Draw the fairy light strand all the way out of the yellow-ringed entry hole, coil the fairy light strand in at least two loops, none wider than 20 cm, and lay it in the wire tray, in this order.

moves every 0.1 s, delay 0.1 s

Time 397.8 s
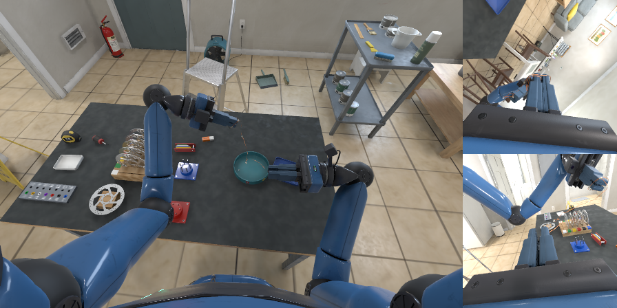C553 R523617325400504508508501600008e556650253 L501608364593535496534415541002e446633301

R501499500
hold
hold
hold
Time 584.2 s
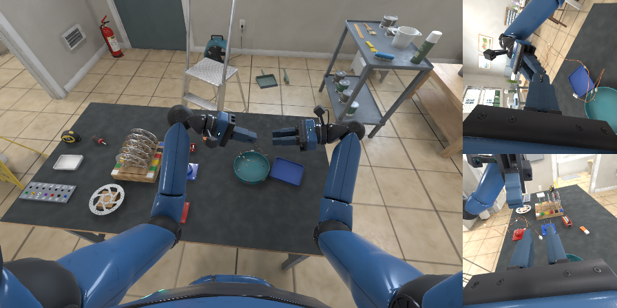C553 R533627364404526512512500599024e566639285 L517619356594534496466593487002e451639290

R494509500493501502500
R489519499486501505500
R487522498484501506500
R487522499484502506500
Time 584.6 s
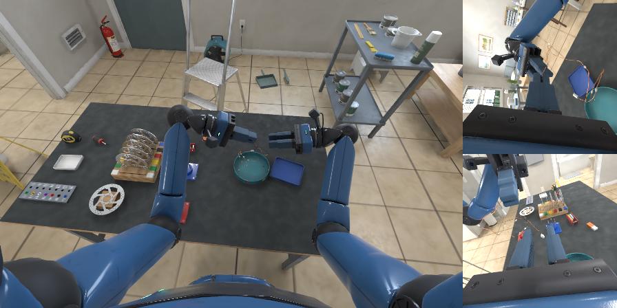C553 R530633364403522509513514598024e565640284 L517619356594534496466593487002e451639290

R487522499485502506500
R488520499486501505500
R487515500488501504500
R486511500492501503500
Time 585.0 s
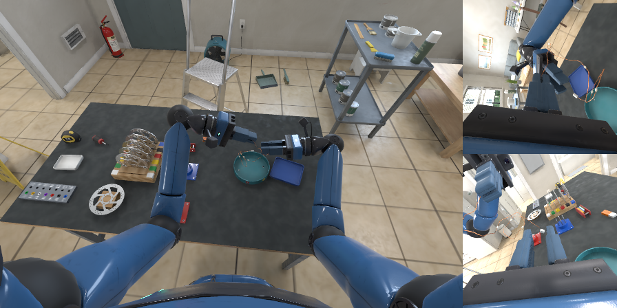C553 R524642363402516507513537592024e562641282 L517619356594534496466593487002e451639290

R487507500496501502500
R487504500
R488502500
R490501501
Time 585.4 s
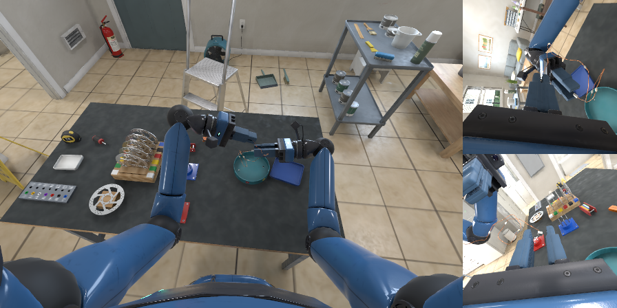C553 R519645364401514507512542590024e560642281 L517619356594534496466593487002e451639290

R494501500
hold
R500499500
R500499500
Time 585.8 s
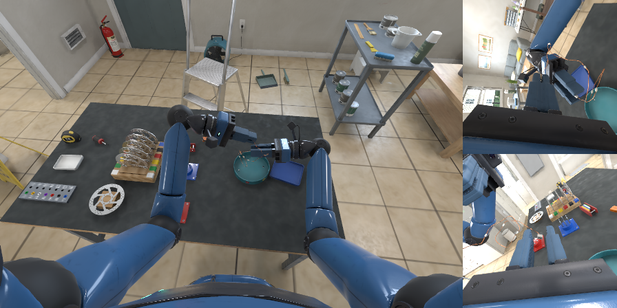C553 R516645364401514507513542590024e559642281 L517619356594534496466593487002e451639290

hold
hold
hold
hold
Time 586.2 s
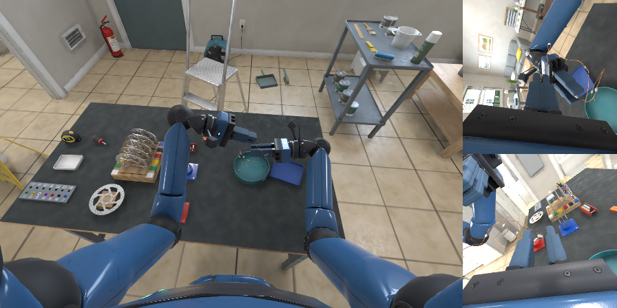C553 R516645364401514507513542590024e559642281 L517619356594534496466593487002e451639290

hold
hold
hold
hold
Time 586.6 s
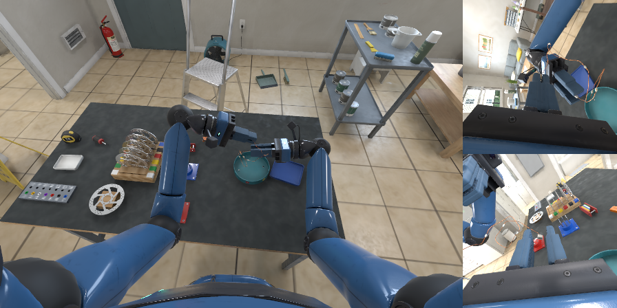C553 R516645364401514507513542590024e559642281 L517619356594534496466593487002e451639290

hold
hold
hold
hold
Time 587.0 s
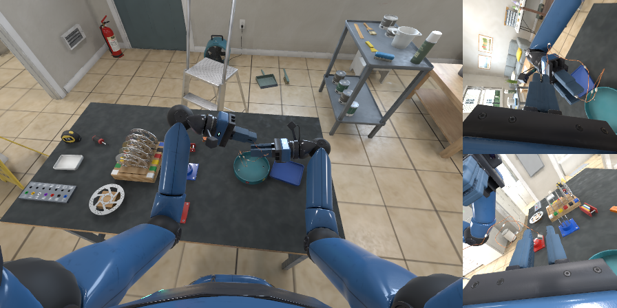C553 R516645364401514507513542590024e559642281 L517619356594534496466593487002e451639290

hold
hold
hold
hold
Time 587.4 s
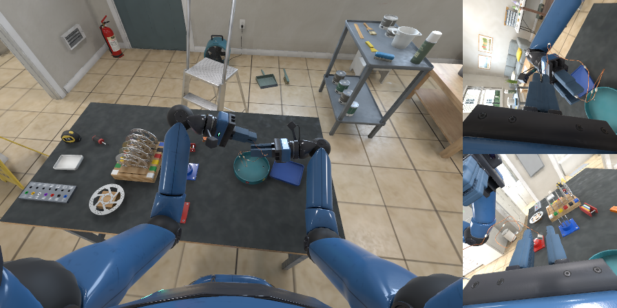C553 R516645364401514507513542590024e559642281 L517619356594534496466593487002e451639290

hold
hold
hold
hold
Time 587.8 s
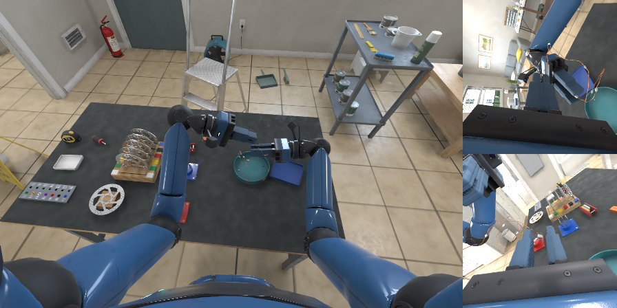C553 R516645364401514507513542590024e559642281 L517619356594534496466593487002e451639290

hold
hold
hold
hold
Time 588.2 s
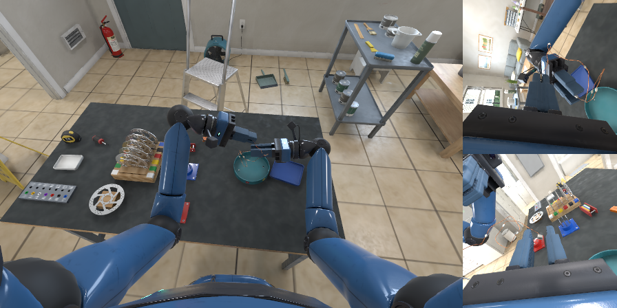C553 R516645364401514507513542590024e559642281 L517619356594534496466593487002e451639290

hold
hold
hold
hold
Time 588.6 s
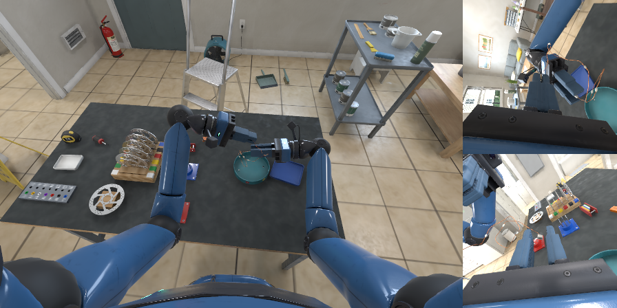C553 R516645364401514507513542590024e559642281 L517619356594534496466593487002e451639290

hold
hold
hold
hold
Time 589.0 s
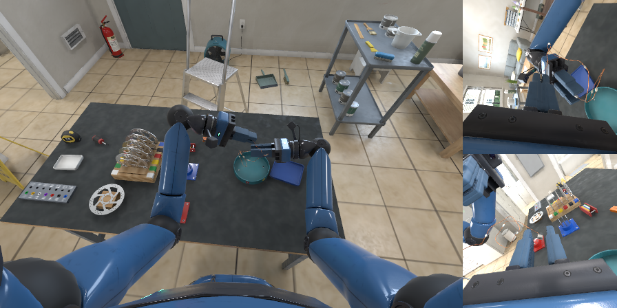C553 R516645364401514507513542590024e559642281 L517619356594534496466593487002e451639290

hold
hold
hold
hold
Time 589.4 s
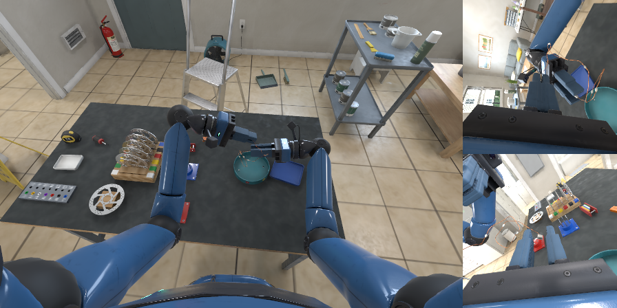C553 R516645364401514507513542590024e559642281 L517619356594534496466593487002e451639290

hold
hold
hold
hold
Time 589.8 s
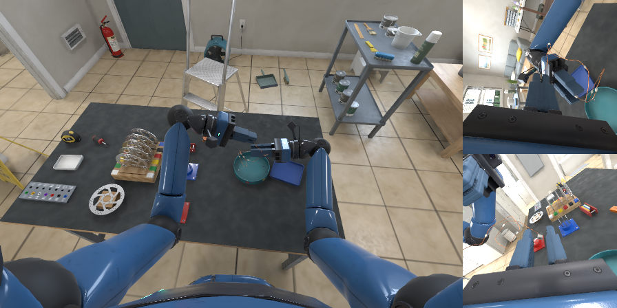C553 R516645364401514507513542590024e559642281 L517619356594534496466593487002e451639290

hold
hold
hold
hold
